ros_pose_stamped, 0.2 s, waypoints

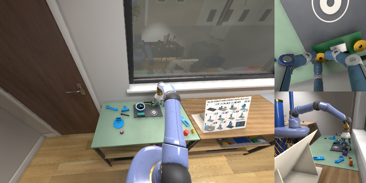R 674 -129 849, 1 0 -100, 77 64 1, 18, tips 0 -17 146, 15 9 146, -16 4 145. Base. Camera 23 144 1623, 75 -6 -66, -8 -100 0
pose: {position: {x: 0.6736, y: -0.1291, z: 0.8491}, orientation: {x: 0.424, y: 0.906, z: 0.003, w: 0.003}}
gripper: {position: 0.0180}
thumb: {thumb_x: 0.0000, thumb_y: -0.0170, thumb_z: 0.1460}
index: {index_x: 0.0152, index_y: 0.0090, index_z: 0.1456}
middle: {middle_x: -0.0160, middle_y: 0.0037, middle_z: 0.1452}
base: {forward: 0.0000, left: 0.0000, turn_left: 0.000}

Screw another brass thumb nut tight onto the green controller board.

pose: {position: {x: 0.6728, y: -0.1279, z: 0.8456}, orientation: {x: 0.631, y: 0.776, z: 0.001, w: 0.000}}
gripper: {position: 0.0030}
thumb: {thumb_x: 0.0000, thumb_y: -0.0090, thumb_z: 0.1430}
index: {index_x: 0.0072, index_y: 0.0030, index_z: 0.1416}
middle: {middle_x: -0.0060, middle_y: 0.0007, middle_z: 0.1412}
base: {forward: 0.0001, left: 0.0000, turn_left: 0.000}
